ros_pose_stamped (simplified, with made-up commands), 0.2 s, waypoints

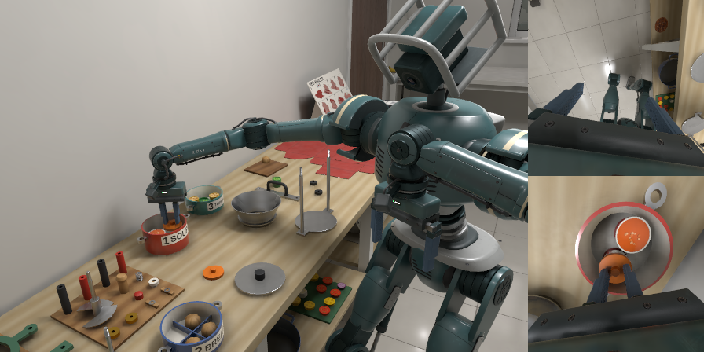R 507 -560 873, -1 0 -100, 82 -58 -1, 26. L 314 161 1061, 0 0 -100, 0 -100 0, 110. Base. Camera 888 603 1526, -49 -77 -40, -83 55 -5
right_pose: {position: {x: 0.5072, y: -0.5604, z: 0.8734}, orientation: {x: -0.888, y: -0.459, z: 0.005, w: 0.001}}
right_gripper: {position: 0.0262}
left_pose: {position: {x: 0.3138, y: 0.1610, z: 1.0612}, orientation: {x: 1.000, y: 0.001, z: 0.000, w: 0.000}}
left_gripper: {position: 0.1100}
base: {forward: 0.0000, left: 0.0000, turn_left: 0.000}

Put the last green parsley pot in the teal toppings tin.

right_pose: {position: {x: 0.5031, y: -0.5605, z: 0.8994}, orientation: {x: -0.888, y: -0.459, z: 0.001, w: -0.001}}
right_gripper: {position: 0.0532}
left_pose: {position: {x: 0.3137, y: 0.1611, z: 1.0610}, orientation: {x: 1.000, y: 0.001, z: 0.000, w: 0.000}}
base: {forward: -0.0002, left: -0.0001, turn_left: 0.000}
